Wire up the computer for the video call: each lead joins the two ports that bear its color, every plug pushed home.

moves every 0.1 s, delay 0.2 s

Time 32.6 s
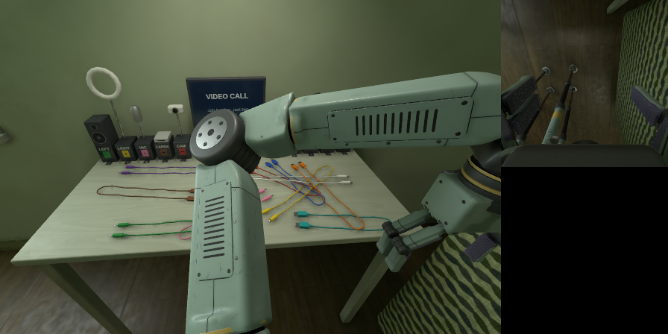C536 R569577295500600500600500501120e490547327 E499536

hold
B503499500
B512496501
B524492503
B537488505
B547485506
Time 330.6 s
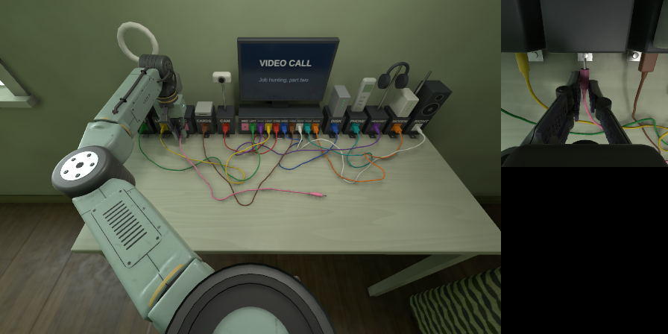C550 R436630400501600506600499500011e432577306 E500550

R501499501500500500495
R501498503500499501500
R501498504500498501500
R501499504
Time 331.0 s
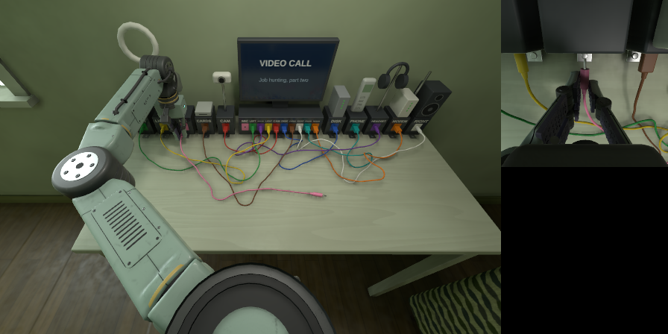C550 R436630400500600506600500500011e432577306 E500550

R500500504
R500500505
R500500506
R500500506
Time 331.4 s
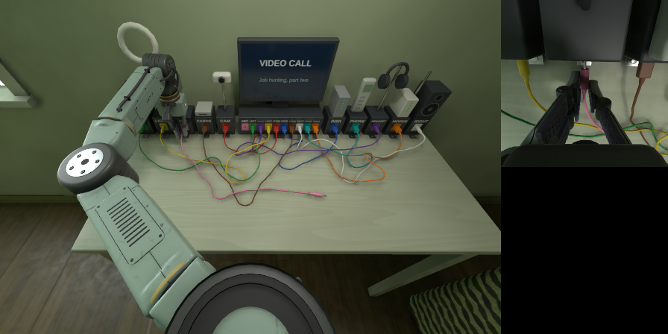C550 R436630402500600506600500501011e433577308 E500550

R500500506501500500500
R501500506
R501500507
R501500508502500500500
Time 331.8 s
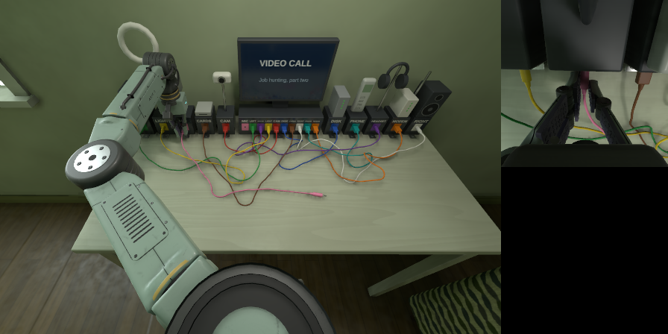C550 R436630404500600506600500501011e435577310 E500550

R501500508
R501500509
R501500510
R501500511
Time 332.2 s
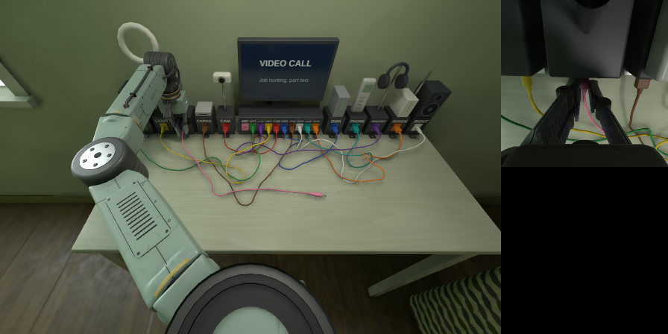C550 R436630406500600506600500502011e437577312 E500550

R501500512
R500501500501500500500
R500500499502500500500
hold
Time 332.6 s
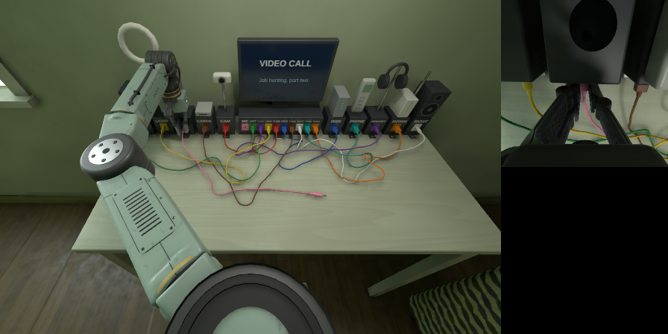C550 R436630407500600505600500502011e439577314 E500550

hold
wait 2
R501499500502501501510
R501498499502501501506
R501491497
